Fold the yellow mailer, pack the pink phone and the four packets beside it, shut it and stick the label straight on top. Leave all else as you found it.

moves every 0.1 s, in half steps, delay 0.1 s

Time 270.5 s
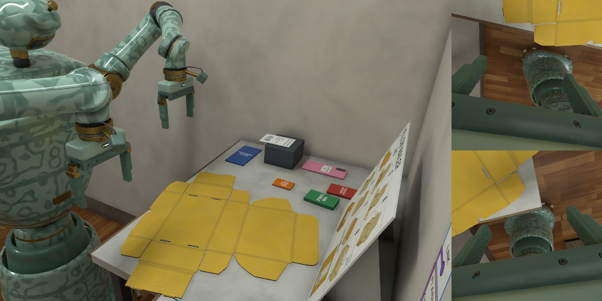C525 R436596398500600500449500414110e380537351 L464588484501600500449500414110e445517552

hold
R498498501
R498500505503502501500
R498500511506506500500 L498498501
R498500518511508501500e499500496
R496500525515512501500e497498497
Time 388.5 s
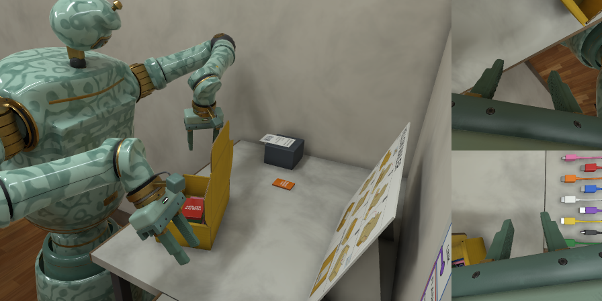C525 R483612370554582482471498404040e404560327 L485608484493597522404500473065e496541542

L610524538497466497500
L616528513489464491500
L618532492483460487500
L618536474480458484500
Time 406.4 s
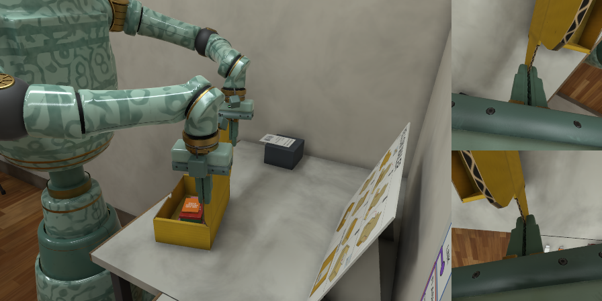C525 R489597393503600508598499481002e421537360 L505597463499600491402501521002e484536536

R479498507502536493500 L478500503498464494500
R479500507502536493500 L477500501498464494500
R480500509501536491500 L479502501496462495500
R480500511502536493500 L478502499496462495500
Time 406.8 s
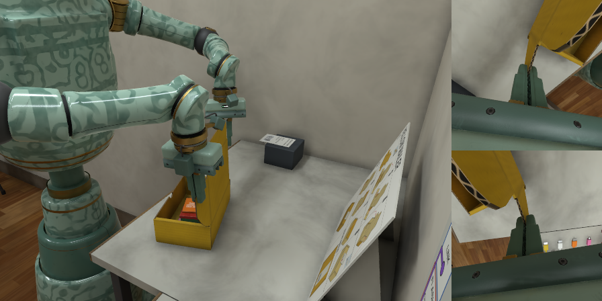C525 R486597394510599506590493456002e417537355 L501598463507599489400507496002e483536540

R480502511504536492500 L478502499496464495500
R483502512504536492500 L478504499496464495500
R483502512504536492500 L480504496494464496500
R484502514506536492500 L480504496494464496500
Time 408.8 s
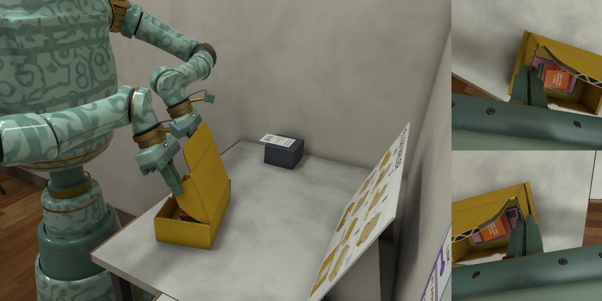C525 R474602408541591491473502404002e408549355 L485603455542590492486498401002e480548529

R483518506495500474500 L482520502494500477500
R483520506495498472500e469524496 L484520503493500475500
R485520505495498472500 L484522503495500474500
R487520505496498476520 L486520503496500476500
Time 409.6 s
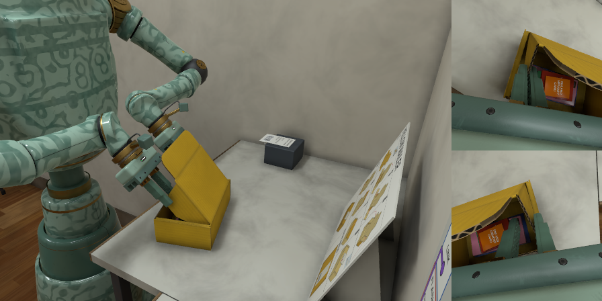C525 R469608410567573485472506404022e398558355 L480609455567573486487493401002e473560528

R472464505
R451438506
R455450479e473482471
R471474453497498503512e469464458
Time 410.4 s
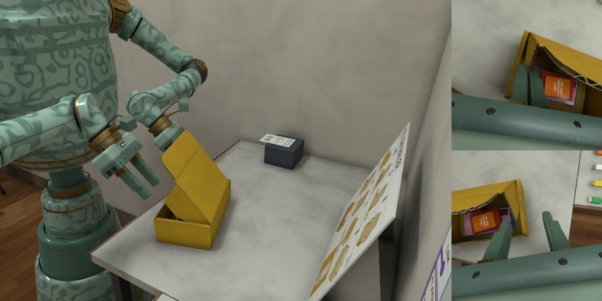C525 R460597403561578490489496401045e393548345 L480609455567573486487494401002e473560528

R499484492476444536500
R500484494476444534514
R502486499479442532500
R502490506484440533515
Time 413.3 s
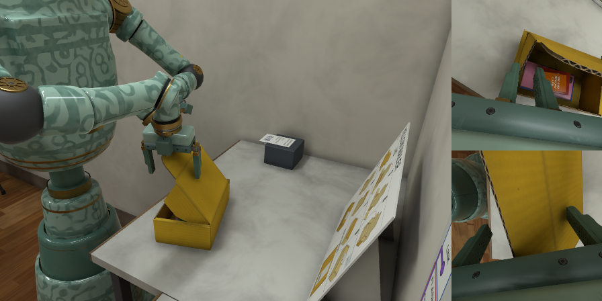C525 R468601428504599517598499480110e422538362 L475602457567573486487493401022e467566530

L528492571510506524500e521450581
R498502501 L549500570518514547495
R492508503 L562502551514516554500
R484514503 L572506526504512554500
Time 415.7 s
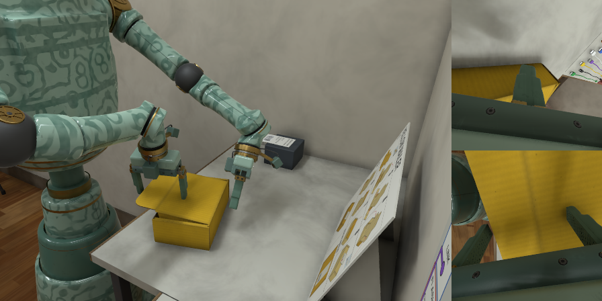C525 R459617430504598517598499481109e416548362 L505623421476583450490446416000e471559502

R515510501499502496500 L480512503
R522504497499502496500 L494504500
R522502497498500488500
R518502496498500482500
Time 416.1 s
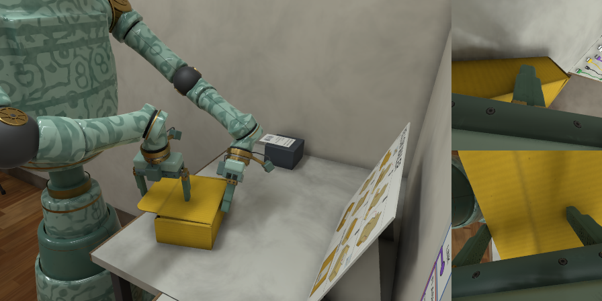C525 R462619429507599516598496479109e416550363 L500626422476583450489446416000e470562504

R518500496496500476500
R519498494493500475500
R525494493494500477500
R531488492495502479500
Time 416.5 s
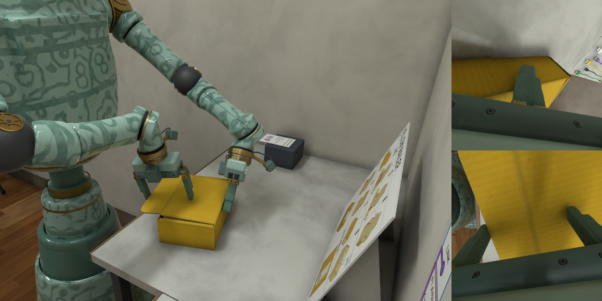C525 R464620429520597514596483480110e414551362 L502626422477583449490446416000e470561504

R540480488496502482500
R546478486
R545482489499502498500
R543488490499502504493
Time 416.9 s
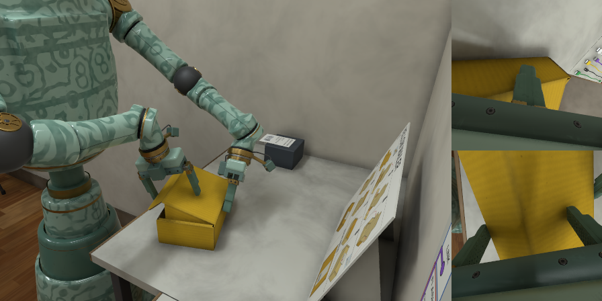C525 R470617428529595512594474480110e414551362 L501626422477583449489446416000e470562505

R541492490499500504500
R537498492501500502500
R523512494
R509522497 L496494501
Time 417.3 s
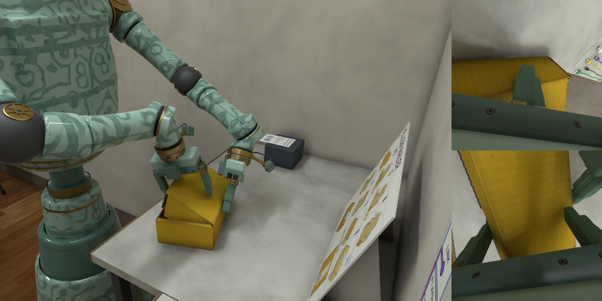C525 R478616426525596512595478480103e418548365 L501626422476583449489446416000e470562505

R496518499 L508462512501502497500
R492506501 L522428526501502491500
R492502503500500500497 L518420553501502485500
L502428573502502480500
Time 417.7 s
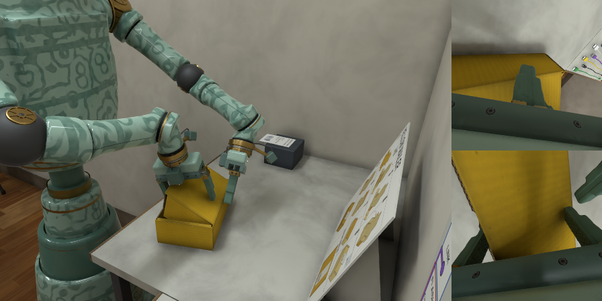C525 R479619426526596512595477480104e418550366 L503618425478584450487447416000e472560510

L470440572501500483500
L447450554501500489500
L459472529
hold
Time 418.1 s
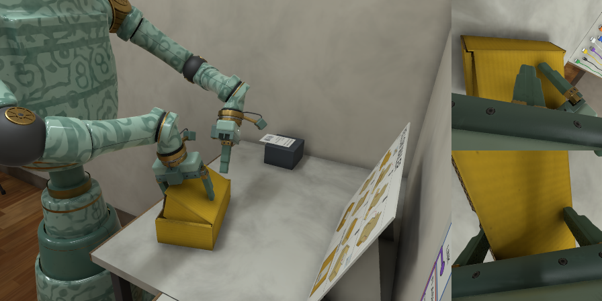C525 R479619426527596512595476480102e418550366 L498605438489586451481450416000e474558532

hold
R500500500500500500500 L500500500500500500500
hold
hold
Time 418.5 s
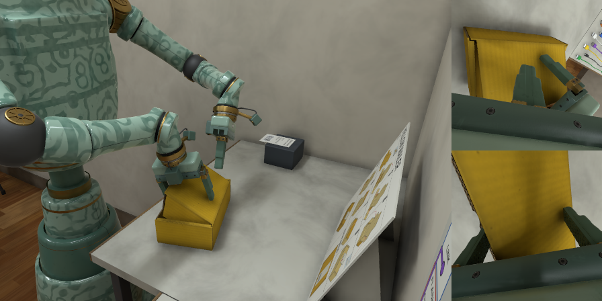C525 R479619426527596512595476480101e418550366 L496604439489586451481450416000e474557533

hold
hold
R506500498500500500505 L458482508500498500500
R510500499500498500509 L421470516
R512500498 L431490515500498500500
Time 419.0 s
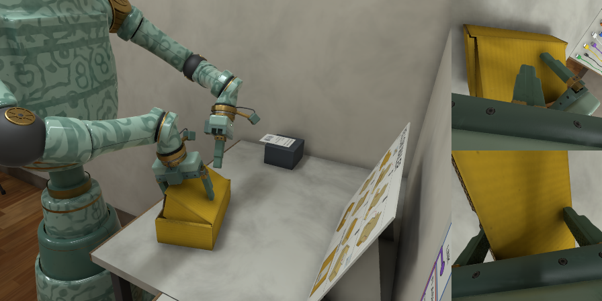C525 R479619426527596512595476480101e418550366 L492603440489586451481450416000e473557535

R512500498501498502500 L459516510
L476528504
L482526504
L484524503
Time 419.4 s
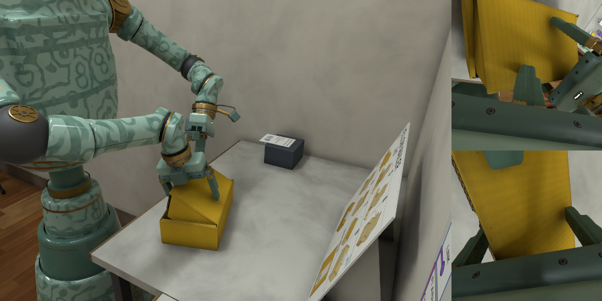C525 R482619425526596512595476481110e419550367 L482604442490587451482450415000e471559540

L482528504
R500496500 L486524503
R498490501 L489522504
R490478501 L491524503
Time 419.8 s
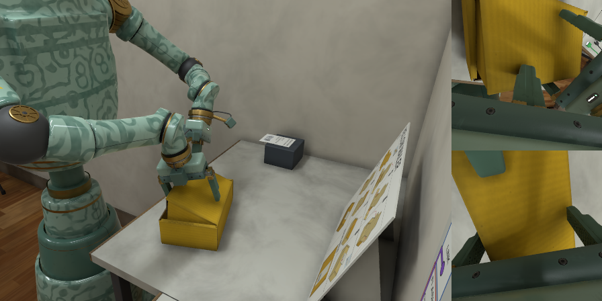C525 R481619425526596512595477481110e419550367 L479609443490586450482449416000e468561541

R479468505 L491526503
R468460507501500502500 L490528501
R465456508501500504500 L492530501
R467452507 L494528500
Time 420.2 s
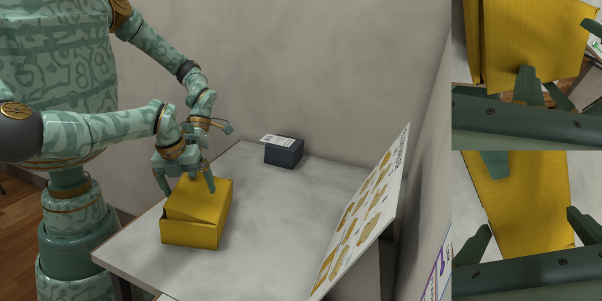C525 R477613426526596513595476481110e418547363 L477614443490586451482450416000e466563541

R472450505 L496526501
R486468503 L498522501
R494490502 L500518500
L500510500
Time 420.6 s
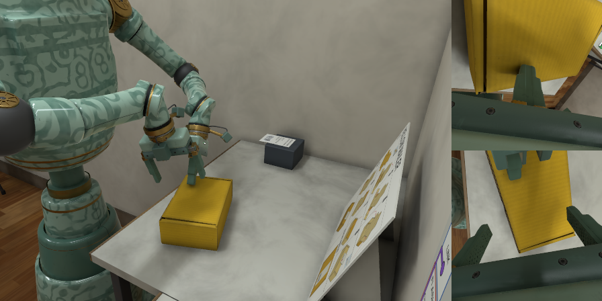C525 R472604427525596513596477481110e418543360 L477620443490586451482450416000e464566540

hold
hold
R512490473502530506484 L508462504502502495500
R526480445503558509469 L520426510506508487510
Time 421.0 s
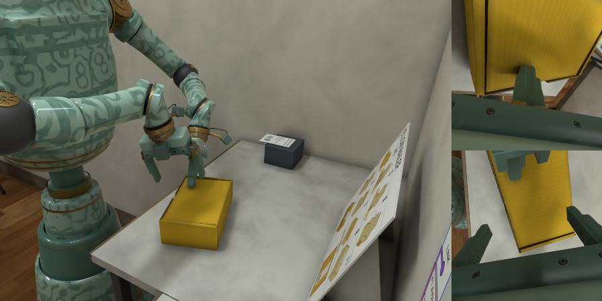C525 R472603427525596513596478481110e418542360 L477621443490586451482450416000e464566540

R531478437505568509500 L547432520514518472507
R531478437505568509484 L571458529520528459508
R529478437506568511500 L586470534524534452500
R530476439506568511484 L586472536525534449504
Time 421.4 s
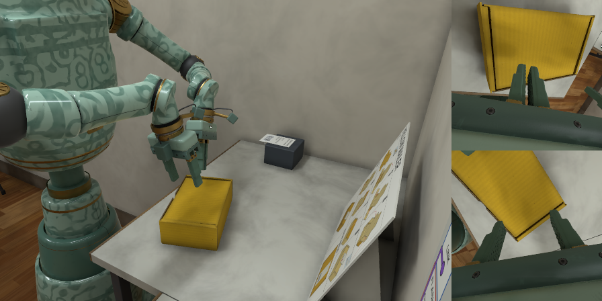C525 R478599415522597505577486438063e418538357 L486608447502591460462463415006e471558541

R530478439504568511500 L588470535525534449500
R528478440504566511485 L588470534525534449500
R527476438503568509500 L590468535524534447500
R528476440505568509484 L585468532525534449505
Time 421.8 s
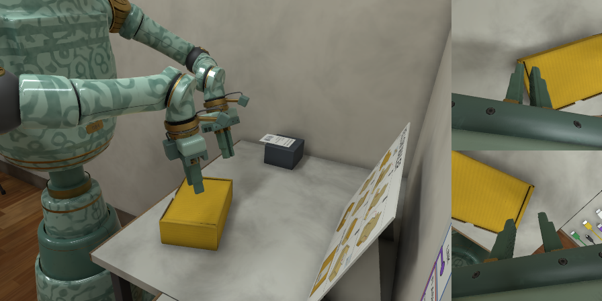C525 R485594401515599500537494407032e420532357 L506602455528592474433499426010e476551541

R528476440505568509500 L585466532525534449500
R528478440506568511484 L587466532524534447503
R528478440504568511500 L586466530524534447500
R527478444503562509500 L579466528522532452500
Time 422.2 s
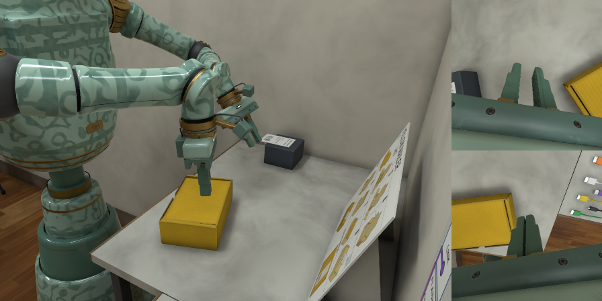C525 R491590388506600499486500401000e422527357 L525595462556581479424539448018e477547544

R516486467502538506500 L548476517513520470500
R505494490500512500500 L515492506
hold
L498500501499500498500
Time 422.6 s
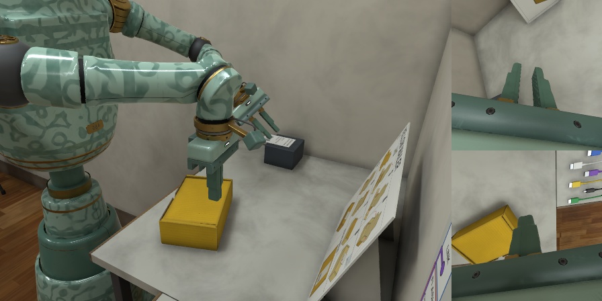C525 R495587380501600500457500409000e425524360 L536590466569569478428561466018e477545547

hold
hold
hold
hold
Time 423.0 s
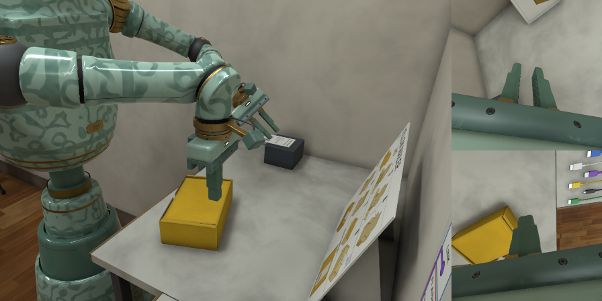C525 R495587380502600500458500409000e425524360 L536590466570568478429561466018e477545548

R498500501
hold
R498500501
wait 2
B498498504
B491494518
B483488535
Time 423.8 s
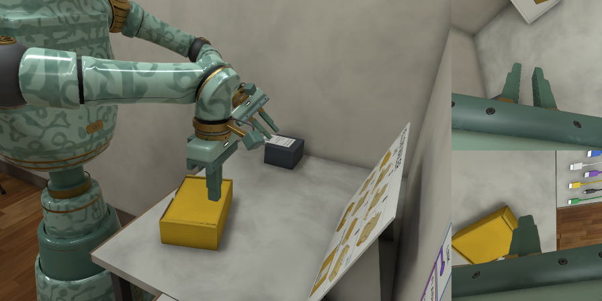C525 R495587381501600500458500409000e425524360 L535591467570568478429561465018e476545548

B476482549
B472478558
B472478559
B475480554
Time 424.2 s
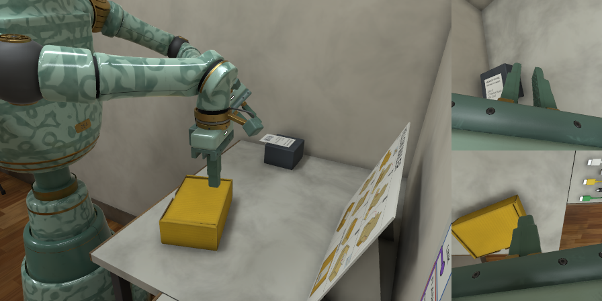C525 R494587395502600500471500404000e428524364 L522590485572568488434561456018e453545557

L502500499 B480484542
L502500499 B487491526
hold
hold
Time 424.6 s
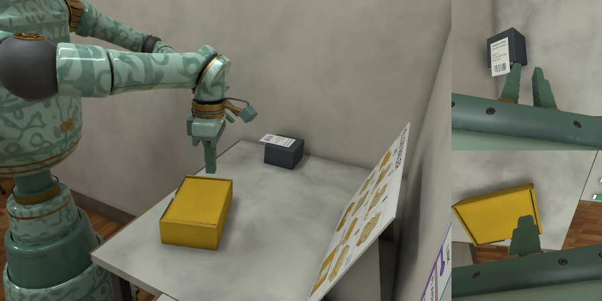C525 R492587407502600500483500401000e430524368 L508590500573568497441561448018e430545563

hold
hold
hold
hold
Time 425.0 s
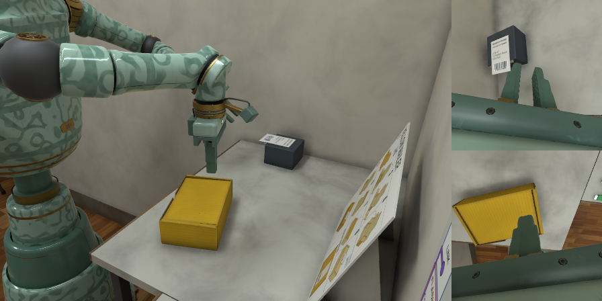C525 R492587407501600500484500401000e430524368 L509591501573568497441561448018e430545563

hold
hold
hold
hold
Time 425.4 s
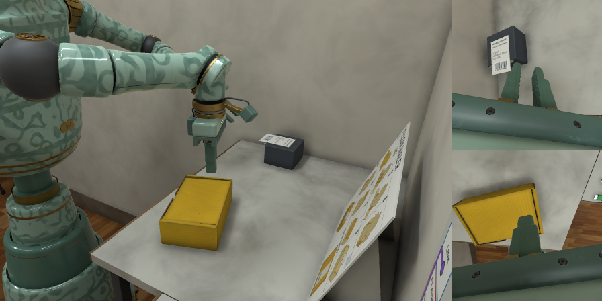C525 R492587407502600500484500401000e430524368 L508590501573568497441561448018e430545563

R500504500 L500504500e497512499
R500516500e501524497 L500516500e490540497
R498534501e502546495 L500532500e485568494
R500548500e504556494 L498548501e485582493
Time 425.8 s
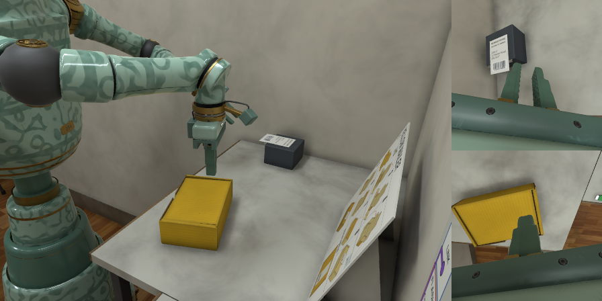C525 R492590407501600500483500401000e430526368 L508593501573568497440561448018e429549563

R500554500e504558494 L501554502e484584491
R500546500e504552494 L501546502e489576491
R500540500500500500500e506546492 L498540501e490570491
R498536501e507544489 L498536501e490570491
